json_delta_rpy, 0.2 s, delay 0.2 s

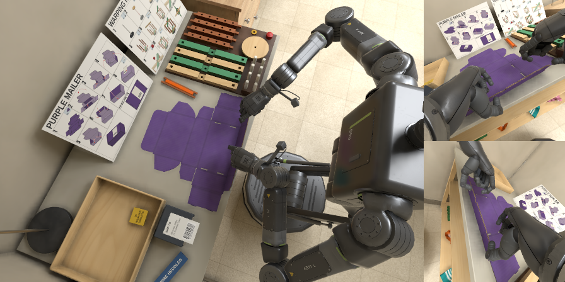R 376 -112 85, 13 17 -98, 60 77 21, 28, tips 16 17 107, 16 76 107, 6 43 74, -10 41 66, -22 39 59. L 366 38 81, 10 -36 -93, -98 11 -14, 19, tips 17 -23 106, 17 -71 107, 7 -44 74, -10 -40 66, -22 -39 60. Base. Camera 400 316 999, 9 -30 -95, -95 -30 0

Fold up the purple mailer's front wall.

{}
